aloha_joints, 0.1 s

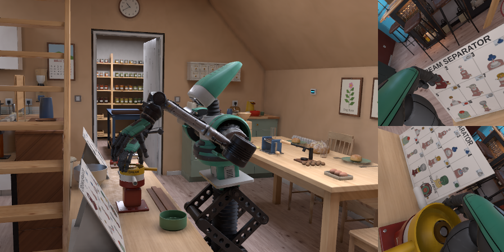R joints 127 37 -115 122 79 -44 48, 433 9 193, 2 -1 -100, 71 70 1, 96, tips 14 -15 122, 21 109 123, 4 110 123, -13 106 121, -28 102 104. L joints 81 79 -44 109 74 -90 36, 490 392 329, 0 0 -100, -98 -20 0, 96, tips 15 12 123, 21 -106 124, 4 -106 125, -13 -107 122, -28 -104 102. Torso joints 243. Base. Camera 627 1655 598, -26 -96 -12, -96 26 2
[1.420, 1.380, -0.773, 1.899, 1.284, -1.577, 0.625, 1.00, 0.015, 0.012, 0.123, 0.021, -0.106, 0.124, 0.004, -0.106, 0.125, -0.013, -0.107, 0.122, -0.028, -0.104, 0.102, 2.223, 0.648, -2.008, 2.132, 1.373, -0.774, 0.834, 1.00, 0.014, -0.015, 0.122, 0.021, 0.109, 0.123, 0.004, 0.110, 0.123, -0.013, 0.106, 0.121, -0.028, 0.102, 0.104, 0.243, 0.000, 0.000, 0.000]

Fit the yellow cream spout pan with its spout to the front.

[1.420, 1.380, -0.772, 1.899, 1.284, -1.577, 0.625, 1.00, 0.015, 0.012, 0.123, 0.021, -0.106, 0.124, 0.004, -0.106, 0.125, -0.013, -0.107, 0.122, -0.028, -0.104, 0.102, 2.228, 0.648, -2.002, 2.130, 1.387, -0.781, 0.825, 1.00, 0.014, -0.016, 0.121, 0.021, 0.110, 0.122, 0.004, 0.111, 0.122, -0.012, 0.107, 0.121, -0.028, 0.103, 0.104, 0.243, 0.000, 0.000, 0.000]
